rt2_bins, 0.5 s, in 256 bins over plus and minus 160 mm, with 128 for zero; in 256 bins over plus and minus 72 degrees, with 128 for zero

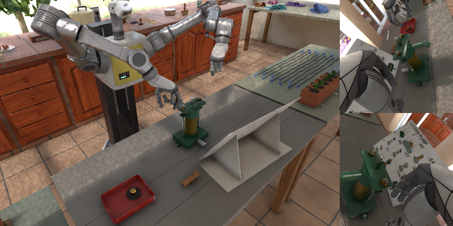R 631 -115 239, -1 0 -100, 77 64 -1, 41, tips 14 22 135, 25 80 136, 7 80 135, -11 44 71. L 595 219 265, 0 0 -100, -50 87 0, 13, tips 16 -30 123, 18 -72 124, 7 -47 80, -11 -44 71. Base. Camera 1276 -626 765, -64 52 -57, 64 77 -3

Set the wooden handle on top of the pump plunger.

0 201 104 73 128 128 100 154 128 128 128 128 128 128 128 128 128 128 128 128 128 127 128 128 128 128 222 128 128 128 128 128 128 128 128 128 128 128 128 128 128 128
